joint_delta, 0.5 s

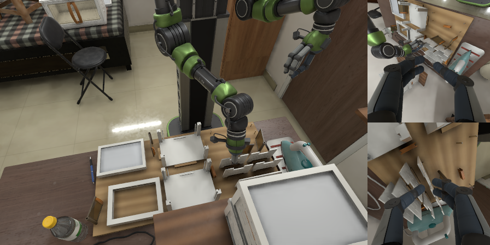R joints -25 8 77 -18 -59 -129, 508 -18 151, -12 18 -98, -94 28 17, 14, tips 0 -16 145, 12 15 147, -12 15 147. L joints 17 -21 142 0 -108 -92, 355 213 378, 33 -57 -76, -8 78 -62, 17, tips 0 18 145, 12 -16 147, -12 -16 147. Torso joints 831. Base. Camera 830 -273 842, -59 11 -80, 20 98 -1

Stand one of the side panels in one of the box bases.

R461526440486549377501t500500500i500500500m500500500 L500500500500500500501t500500500i500500500m500500500 B500500500
